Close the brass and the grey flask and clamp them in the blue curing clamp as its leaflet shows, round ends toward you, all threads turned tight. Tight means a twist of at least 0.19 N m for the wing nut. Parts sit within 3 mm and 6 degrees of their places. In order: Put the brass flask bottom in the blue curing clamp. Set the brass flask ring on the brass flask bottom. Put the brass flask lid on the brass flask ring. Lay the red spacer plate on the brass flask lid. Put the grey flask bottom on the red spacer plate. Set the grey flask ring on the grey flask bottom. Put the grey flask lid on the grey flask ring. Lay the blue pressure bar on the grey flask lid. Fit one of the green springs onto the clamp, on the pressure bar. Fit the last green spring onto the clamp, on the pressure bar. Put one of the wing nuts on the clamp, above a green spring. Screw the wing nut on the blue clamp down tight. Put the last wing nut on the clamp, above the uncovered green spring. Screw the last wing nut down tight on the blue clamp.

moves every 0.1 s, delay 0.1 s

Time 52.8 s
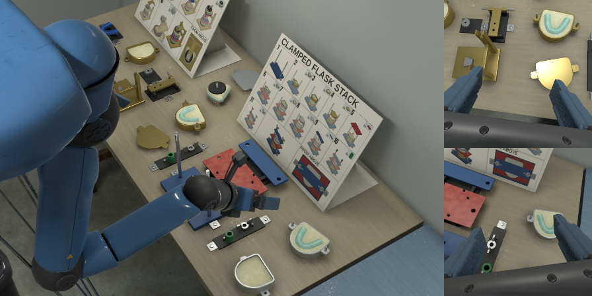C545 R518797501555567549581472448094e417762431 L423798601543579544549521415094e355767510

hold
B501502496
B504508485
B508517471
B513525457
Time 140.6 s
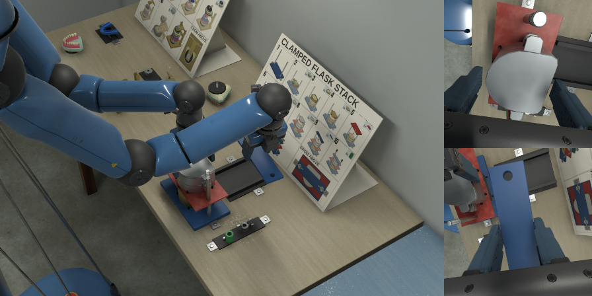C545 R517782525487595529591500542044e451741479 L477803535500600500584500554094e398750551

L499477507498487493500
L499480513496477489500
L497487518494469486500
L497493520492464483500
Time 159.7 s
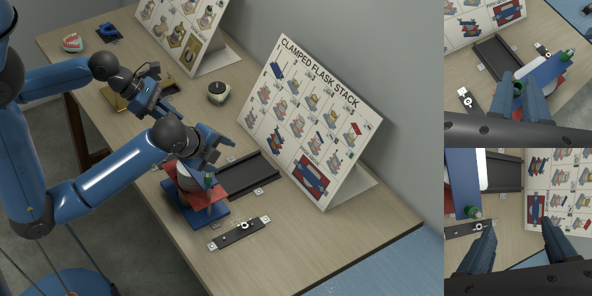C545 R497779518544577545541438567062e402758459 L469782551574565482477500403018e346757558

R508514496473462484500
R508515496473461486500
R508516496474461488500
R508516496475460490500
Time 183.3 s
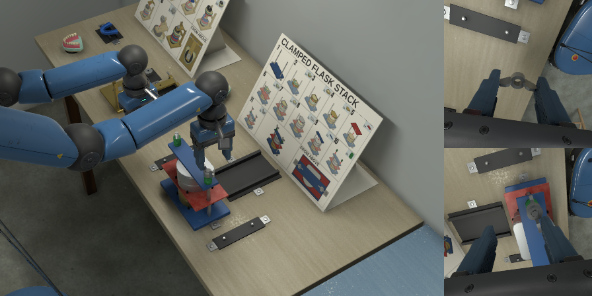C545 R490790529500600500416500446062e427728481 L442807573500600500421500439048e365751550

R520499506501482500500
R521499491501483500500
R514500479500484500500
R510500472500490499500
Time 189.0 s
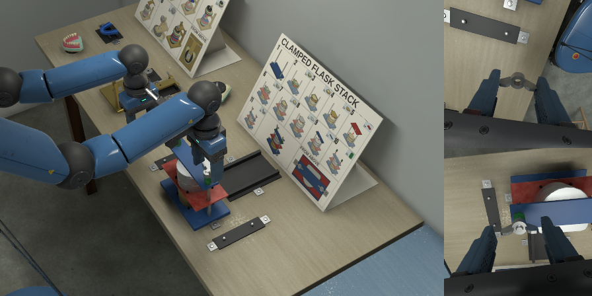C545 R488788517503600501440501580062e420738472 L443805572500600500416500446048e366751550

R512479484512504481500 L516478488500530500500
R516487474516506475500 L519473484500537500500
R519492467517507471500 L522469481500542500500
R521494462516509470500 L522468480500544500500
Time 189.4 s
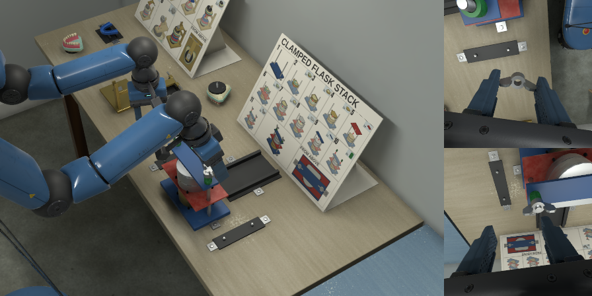C545 R495781507537591520447503585062e405750459 L451794566500600500400500498048e374747549

R521496457514510472500 L523470480500545500500
R519497455510510477500 L522473481500543500500
R516498458506509484500 L520476482500538500500
R512499465504508490500 L517483484500533500500
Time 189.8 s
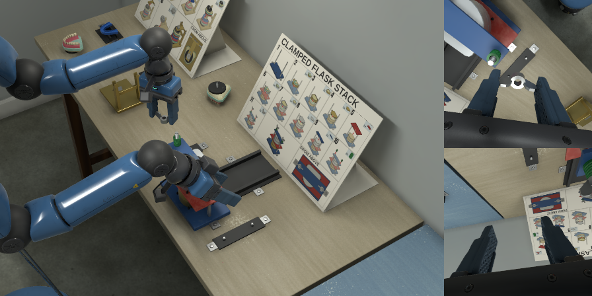C545 R503779488568569525461505592062e390756447 L461782557500600500419500558048e383741547

R508500472502506494500 L515490487500529500500
R505501482501504497500 L512499489500523500500
R502500492 L508508492500516500500
L504510495500509500500
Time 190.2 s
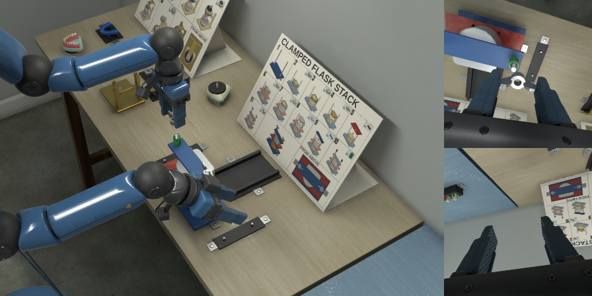C545 R505780480573564522467505594062e387757445 L466781552499600500444500583048e388738545

L501505498500504500500
hold
hold
hold
hold
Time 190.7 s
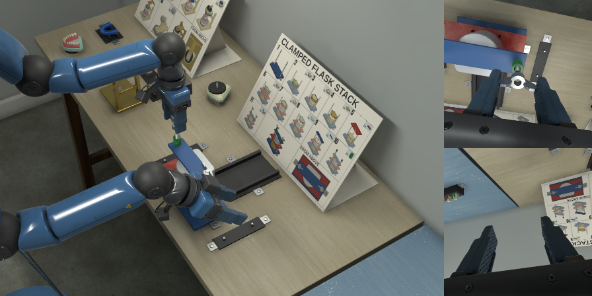C545 R505780480573564522467505594062e387757445 L467783551499600500447500585048e388738545

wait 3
L500500500
L500503500
L500505500
L500505501
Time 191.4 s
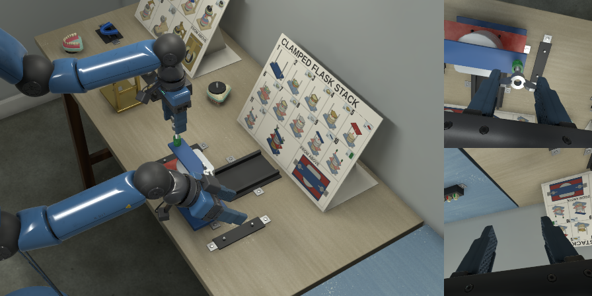C545 R505779480573564522467505594062e387757445 L467784551499600500447499585048e388738545

L500505501
L499505500
L499505500
L500505500
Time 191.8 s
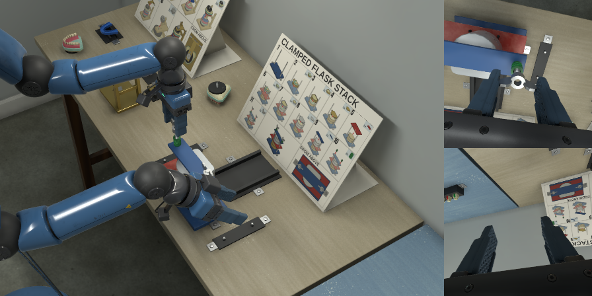C545 R505780480573564522467505594062e387757445 L467786551499600500447500585048e388738545

L500505500
L500504500
L499505500
L500504500
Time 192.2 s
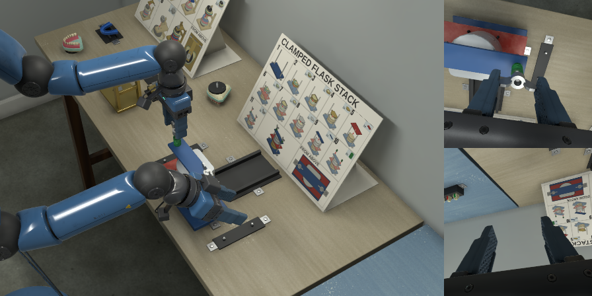C545 R505780480573564522467505594062e387757445 L467788551499600500447500585048e388738545

L500503500
L500503500
L499502500500506500500
L500501501500522499500
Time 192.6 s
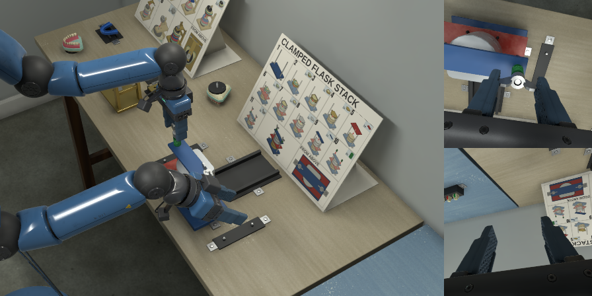C545 R505779480573564522467505594062e387757445 L467790551500600500450500587048e388738545

L500501501500536500500
L500501500500541500500
L500501500500541500500
L500501500500541500500
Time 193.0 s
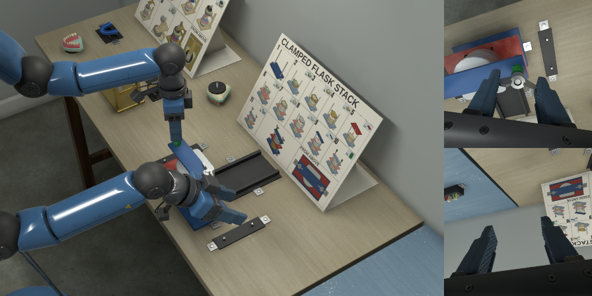C545 R505779480573564522467505594062e387757445 L467790551500600500506500600048e387739545

L500501500500542500500
L500501500500542500500
L500501500500534501500
L500501500500518501500
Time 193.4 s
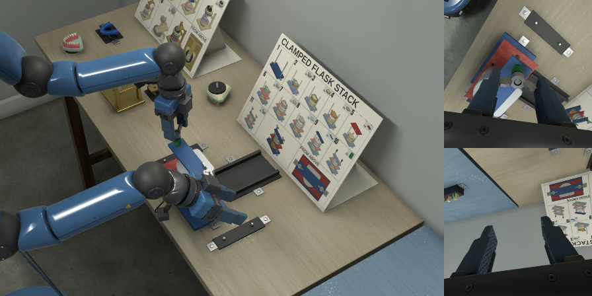C545 R505779480573564522467505594062e387757445 L467790552500600501561500580048e387739545

L500501499500506500500
hold
hold
L500500500
hold
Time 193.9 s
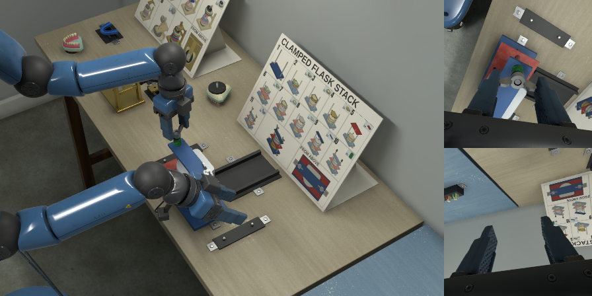C545 R505779480573564522467505594062e387757445 L467790552500600501565500576048e387739545

hold
hold
L500500500500500500513
hold
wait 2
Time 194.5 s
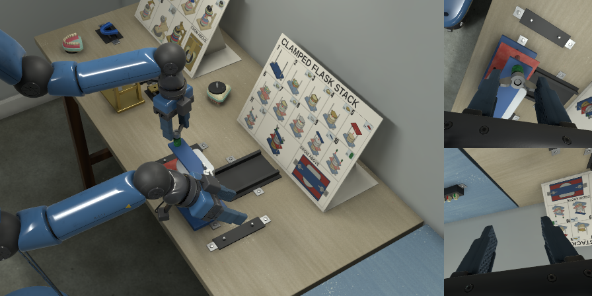C545 R505779480573564522467505594062e387757445 L467790552500600501565500576048e387739545

hold
hold
L502499498
L510499490499500500500
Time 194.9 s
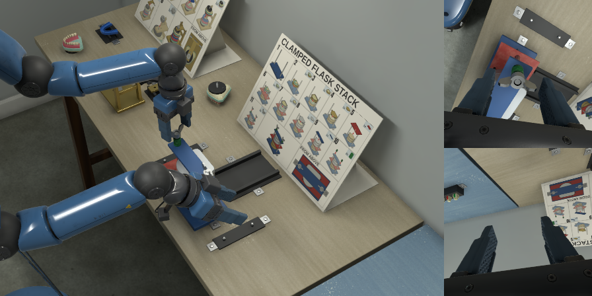C545 R505779480573564522467505594062e387757445 L467790551500600501565500576061e388738545

L515500481
L503499471
L486499467
L474499478
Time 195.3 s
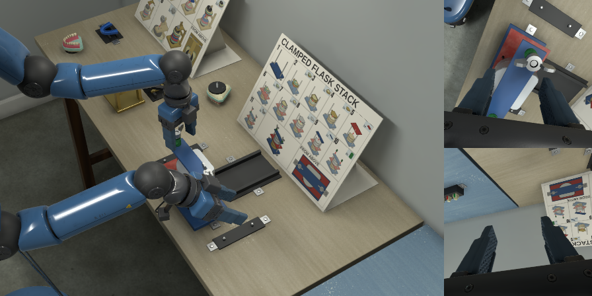C545 R505780480573565522467505594062e387757445 L468790540500600500565500576061e388738540

L468499494
L473500512
L481501526
L486501530
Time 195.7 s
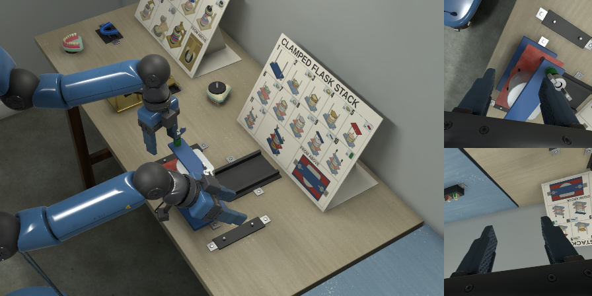C545 R505779480573564522467505594062e387757445 L457789543500600500565500576061e378745541

L494501527
L512500517
L526499505
L527499489
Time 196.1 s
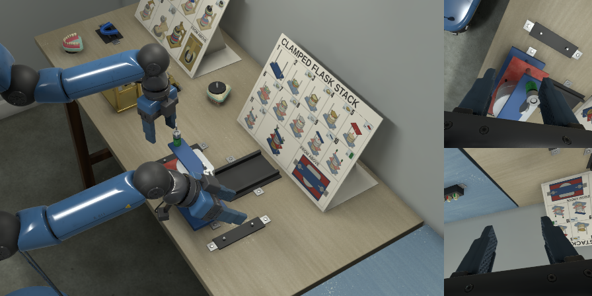C545 R505779480573564522467505594062e387757445 L460790550500600499565501576061e382743544

L521499476
L515499471
L507499472
L488499481
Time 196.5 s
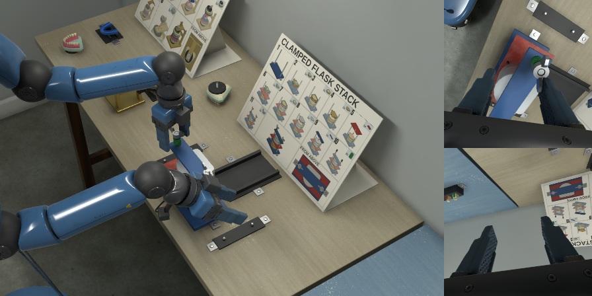C545 R505780480573565522467505594062e387757445 L467790540499600500565500576062e387739540

L473499494
L472500511
L478500524
L484500529
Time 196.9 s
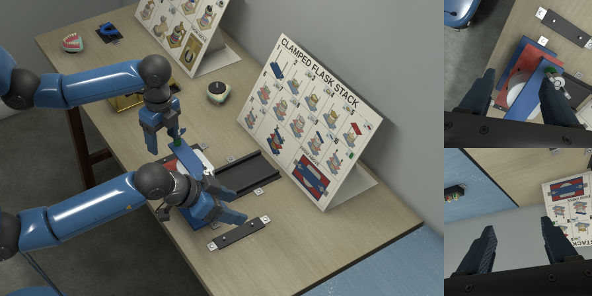C545 R505779480573564522467505594062e387757445 L457790543500600500565500576061e378745541

L493501528
L512501518
L527500506
L528499489
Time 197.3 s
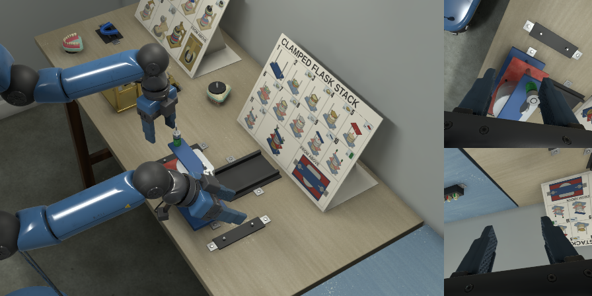C545 R505779480573564522467505594062e387757445 L460790551500600499565501576061e382743544

L521499475
L515499470
L506499472
L488499482
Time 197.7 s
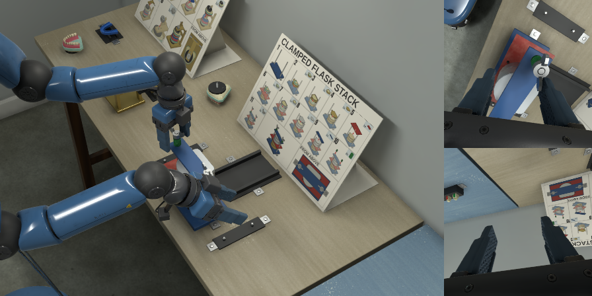C545 R505780480573564522467505594062e387757445 L467790540500600500565500576062e387739540

L473499494
L471500511
L478500525
L485500530
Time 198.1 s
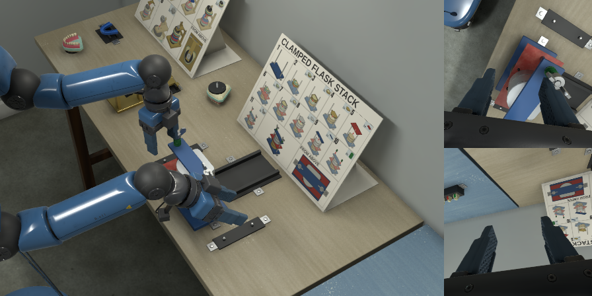C545 R505779480573564522467505594062e387757445 L457790543500600500565500576061e378745541

L494501527
L512501517
L527500506
L528499489
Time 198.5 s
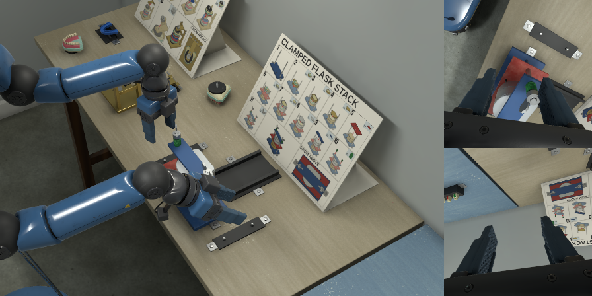C545 R505779480573564522467505594062e387757445 L460790551500600499565501576061e382743544

L521499475
L514499470
L505499472
L488499482
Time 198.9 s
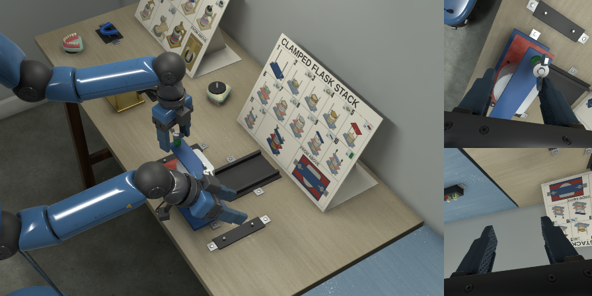C545 R505780480573565522467505594062e387757445 L467790540500600500565500576062e387739540

L473499494
L472500511
L478500524
L484500529
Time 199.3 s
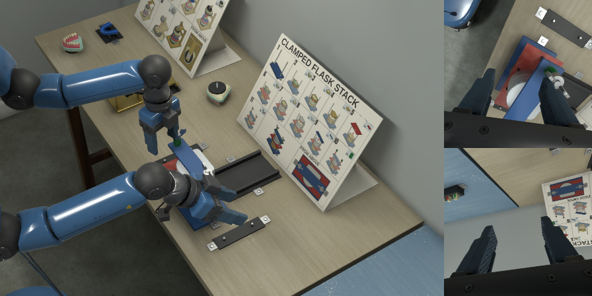C545 R505779480573564522467505594062e387757445 L457790543500600500565500576061e378745541

L493501527
L511500516
L524500507500498500500
L522500507500493500500
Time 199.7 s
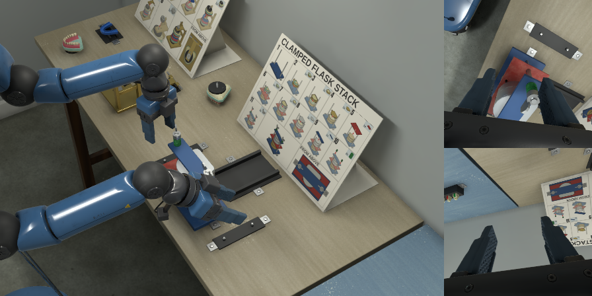C545 R505779480573564522467505594062e387757445 L460790551500600499564501577061e381743544

L515500510501488500500
L513502502501485500500
L512503494500487499500
L507502494500493499500
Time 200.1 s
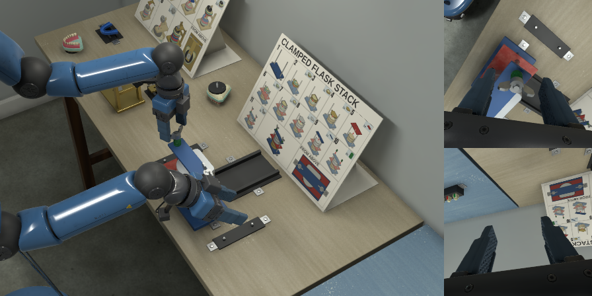C545 R505780480573564522467505594062e387757445 L466791552500600500548500588061e387739545

hold
L500500500500499500500
hold
hold
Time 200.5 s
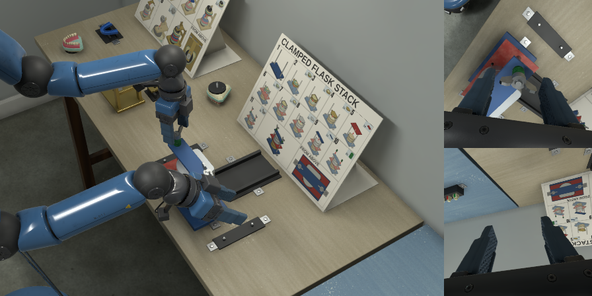C545 R505779480573564522467505594062e387757445 L467791551500600500546500589061e387739545

L500499500500495500500
L500499500500490500500
L500499499500492500500
hold
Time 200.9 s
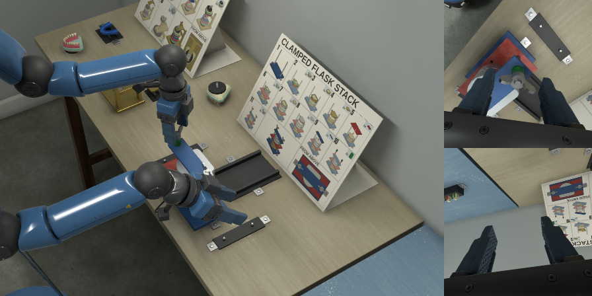C545 R505779480573564522467505594062e387757445 L467791551500600500537500593061e387738545

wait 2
L500500501500500500479
hold
L499500500
hold
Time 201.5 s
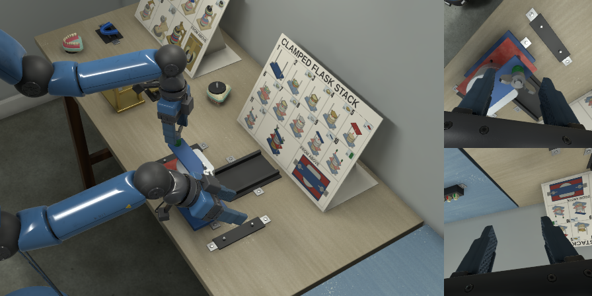C545 R505780480573564522467505594062e387757445 L467791551500600500536500593060e387739545

hold
hold
L500500500500512500500
L500500500500533500500
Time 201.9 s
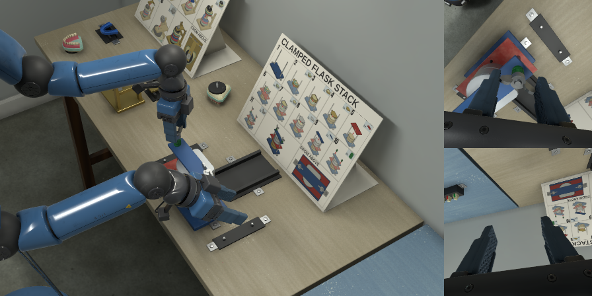C545 R505780480573564522467505594062e387757445 L467791551500600500539500592048e387739545

L500500500500548499490
L500500500500552499500
L500500500500552500500
L500500500500552500500
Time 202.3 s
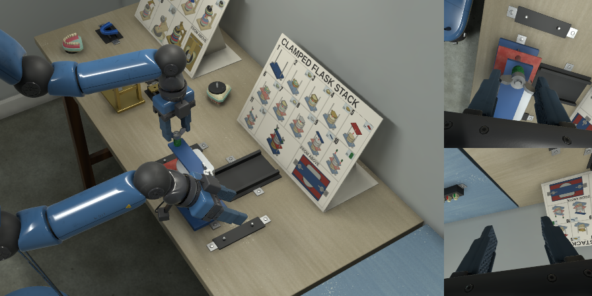C545 R505780480573564522467505594062e387757445 L467791552500600499589500545048e388738545

L500500500500552499500
L500500500500552499500
L500500500500548499500
L500500499500541499500
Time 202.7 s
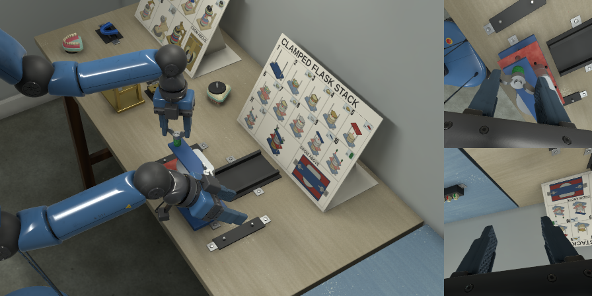C545 R505780480573564522467505594062e387757445 L467791552500600500595500469047e388738545

L500500499500537499500
L500500500500535499500
L499500500499527500500
L499500500499514500500
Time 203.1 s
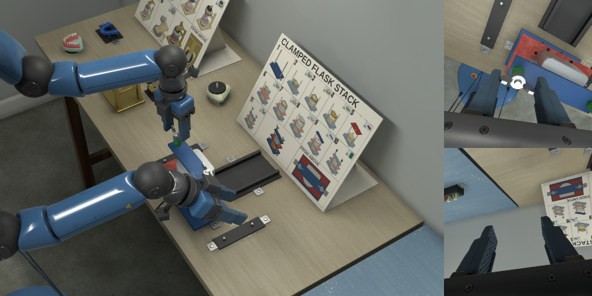C545 R505780480573564522467505594062e387757445 L467791551500600500566500425048e387738545

hold
hold
L500500500500501500514
hold
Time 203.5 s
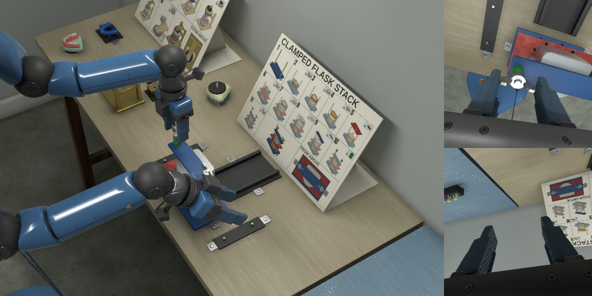C545 R505780480573564522467505594062e387757445 L467791551500600500561500421048e387738545

hold
hold
L500497500
L500488501500500498500
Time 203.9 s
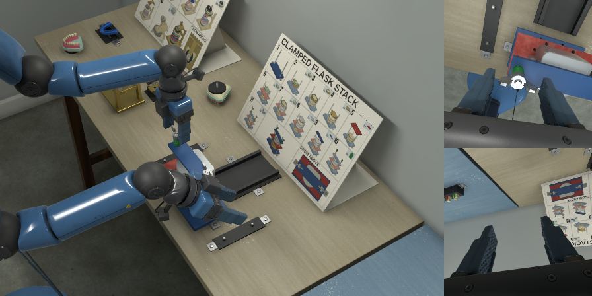C545 R505780480573564522467505594062e387757445 L467791551500600500560500420062e387738545

L500478504500499495500
L500475510501497487500
L501476516503496478500
L500481522504495472500
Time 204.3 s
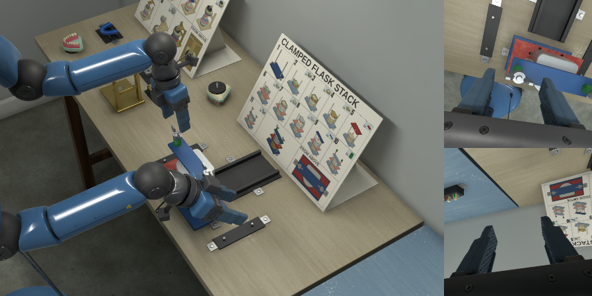C545 R505780480573564522467505594062e387757445 L468781555520598502562489422062e379744546

L500485527504495470500
L498486529505494471500
L497486530505493473500
L495486531505493478500
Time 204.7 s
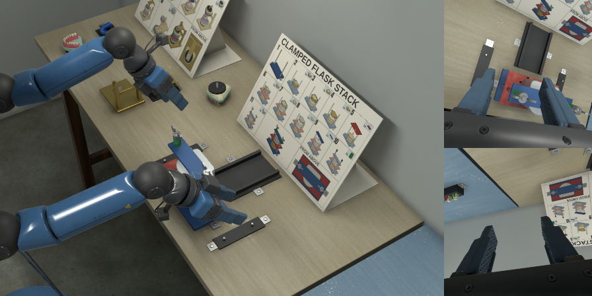C545 R505779480573564522467505594062e387757445 L467775568558581512560468426062e359754546

L494486530504494482500
L494489525504495486500
L494492519503496490500
L496495510
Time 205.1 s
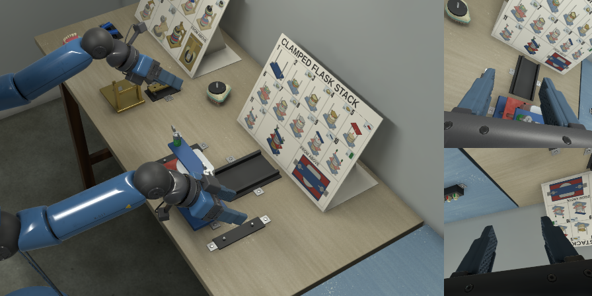C545 R505779480573564522467505594062e387757445 L464770579573565521557459429062e348756545

L499498503500499499500
hold
hold
hold
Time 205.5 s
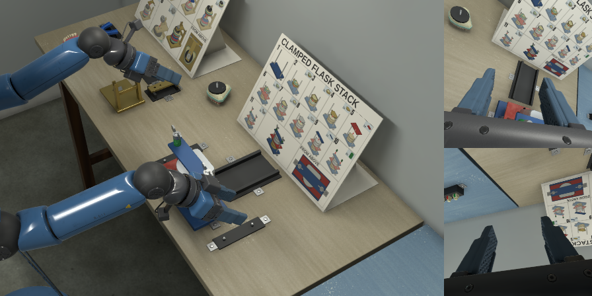C545 R505780480573564522467505594062e387757445 L464769580573565521557458429062e348756545

hold
hold
hold
hold
